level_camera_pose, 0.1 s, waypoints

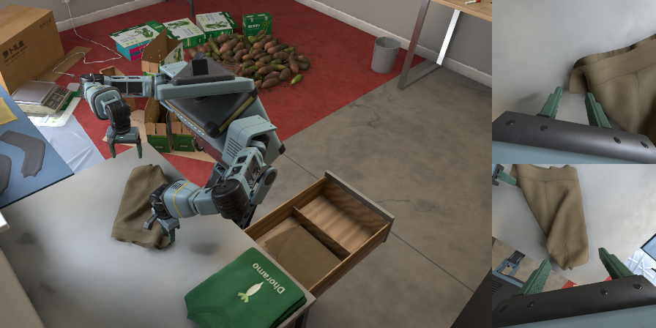R -439 1137 1284, 0 100 0, -100 0 -1, 90. L -269 1331 1048, -1 100 -1, -66 0 75, 44. Base. Camera 1558, 1 68 74, 100 -2 0
R390784571500600500400500499090 L433833512499600499434500575044 B500500500

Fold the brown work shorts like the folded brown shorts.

L433843512500600500434500575044
